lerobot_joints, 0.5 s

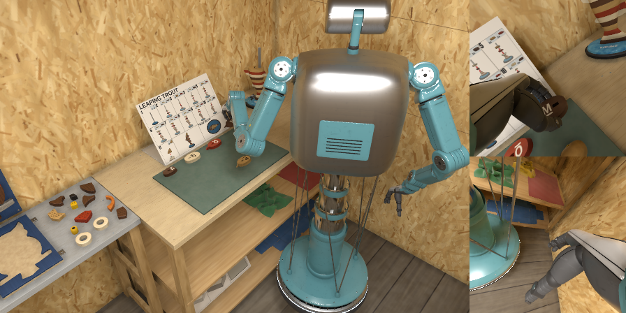R joints -31 28 -17 80 43 -19 -23, 100 -281 638, -28 3 -96, 91 34 -25, 96, tips 15 -12 123, 21 106 124, 4 106 125. L joints -28 17 39 126 22 -69 37, 276 498 934, 18 -14 -97, -62 -79 0, 44, tips 15 -17 124, 21 -75 125, 4 -77 125. Torso joints 420. Base. Camera -1300 96 1950, 77 20 -61, 21 -98 -5
{"right_j1.pos": -31.0, "right_j2.pos": 27.6, "right_j3.pos": -17.3, "right_j4.pos": 79.8, "right_j5.pos": 42.8, "right_j6.pos": -19.1, "right_j7.pos": -23.2, "right_grip.pos": 100, "right_thumb_x.pos": 15.1, "right_thumb_y.pos": -12.0, "right_thumb_z.pos": 123.1, "right_index_x.pos": 21.2, "right_index_y.pos": 105.6, "right_index_z.pos": 124.2, "right_middle_x.pos": 4.1, "right_middle_y.pos": 106.2, "right_middle_z.pos": 125.3, "left_j1.pos": -27.6, "left_j2.pos": 16.6, "left_j3.pos": 39.4, "left_j4.pos": 125.5, "left_j5.pos": 22.3, "left_j6.pos": -69.1, "left_j7.pos": 36.6, "left_grip.pos": 46, "left_thumb_x.pos": 15.1, "left_thumb_y.pos": -16.9, "left_thumb_z.pos": 124.2, "left_index_x.pos": 21.1, "left_index_y.pos": -75.4, "left_index_z.pos": 125.5, "left_middle_x.pos": 4.3, "left_middle_y.pos": -76.7, "left_middle_z.pos": 125.0, "t1.pos": 420.2, "forward.pos": 0.0, "left.pos": 0.0, "turn_left.pos": 0.0}

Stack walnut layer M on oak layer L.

{"right_j1.pos": -30.9, "right_j2.pos": 27.6, "right_j3.pos": -17.3, "right_j4.pos": 79.8, "right_j5.pos": 42.8, "right_j6.pos": -19.1, "right_j7.pos": -23.2, "right_grip.pos": 100, "right_thumb_x.pos": 15.0, "right_thumb_y.pos": -11.9, "right_thumb_z.pos": 123.1, "right_index_x.pos": 21.2, "right_index_y.pos": 105.6, "right_index_z.pos": 124.3, "right_middle_x.pos": 4.0, "right_middle_y.pos": 106.2, "right_middle_z.pos": 125.3, "left_j1.pos": -14.9, "left_j2.pos": 33.7, "left_j3.pos": 37.3, "left_j4.pos": 124.1, "left_j5.pos": 35.2, "left_j6.pos": -82.9, "left_j7.pos": 34.7, "left_grip.pos": 31, "left_thumb_x.pos": 16.1, "left_thumb_y.pos": -22.6, "left_thumb_z.pos": 123.4, "left_index_x.pos": 20.9, "left_index_y.pos": -71.6, "left_index_z.pos": 124.3, "left_middle_x.pos": 4.4, "left_middle_y.pos": -74.0, "left_middle_z.pos": 124.3, "t1.pos": 420.3, "forward.pos": 0.0, "left.pos": 0.1, "turn_left.pos": 0.0}
